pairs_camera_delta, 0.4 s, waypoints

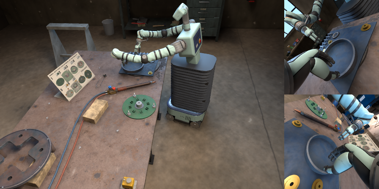R -44 -448 2327, 7 74 67, -58 57 -58, 26, tips 13 20 105, 18 59 105, 4 58 106. L -172 -309 2207, 7 74 67, -58 57 -58, 26, tips 13 -20 104, 18 -59 105, 4 -59 105. Base. Camera 1361, -7 -74 -67

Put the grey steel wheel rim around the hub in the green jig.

R: position x=+1 y=+10 z=+9 rotation rx=+0.0 ry=+0.0 rz=+0.1 grip=-1 thumb thumb_x=-1 thumb_y=+0 thumb_z=-1 index index_x=+0 index_y=+0 index_z=+0 middle middle_x=+0 middle_y=+0 middle_z=+0 | L: position x=+0 y=+0 z=+0 thumb thumb_x=+0 thumb_y=+0 thumb_z=+0 index index_x=+0 index_y=+0 index_z=+0 middle middle_x=+0 middle_y=+0 middle_z=-1 | base forward=+0 left=+0 turn_left=+0.0
